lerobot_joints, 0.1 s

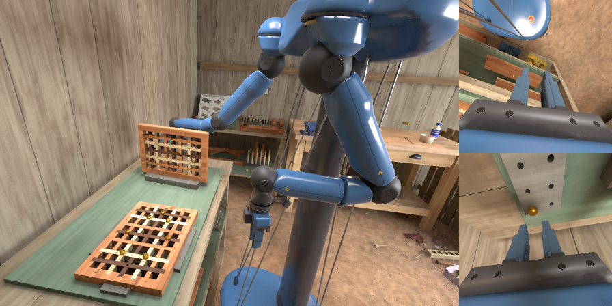R joints 39 34 50 14 -56 -28, 611 -584 914, 48 -14 -87, 27 96 0, 25. L joints -9 -42 138 0 -95 9, 183 198 942, 0 0 -100, 0 100 0, 24. Torso joints 801. Base. Camera 361 742 1472, -13 -91 -38, -99 11 6
{"right_j1.pos": 38.6, "right_j2.pos": 33.5, "right_j3.pos": 49.6, "right_j4.pos": 13.6, "right_j5.pos": -55.8, "right_j6.pos": -28.2, "right_grip.pos": 27, "left_j1.pos": -9.5, "left_j2.pos": -42.2, "left_j3.pos": 137.8, "left_j4.pos": 0.1, "left_j5.pos": -95.5, "left_j6.pos": 9.4, "left_grip.pos": 25, "t1.pos": 800.6, "forward.pos": 0.0, "left.pos": 0.0, "turn_left.pos": 0.0}

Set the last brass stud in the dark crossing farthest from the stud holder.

{"right_j1.pos": 38.7, "right_j2.pos": 34.8, "right_j3.pos": 44.6, "right_j4.pos": 14.3, "right_j5.pos": -52.3, "right_j6.pos": -29.4, "right_grip.pos": 27, "left_j1.pos": -9.5, "left_j2.pos": -42.2, "left_j3.pos": 137.8, "left_j4.pos": 0.1, "left_j5.pos": -95.5, "left_j6.pos": 9.5, "left_grip.pos": 25, "t1.pos": 800.6, "forward.pos": 0.1, "left.pos": 0.0, "turn_left.pos": 0.0}
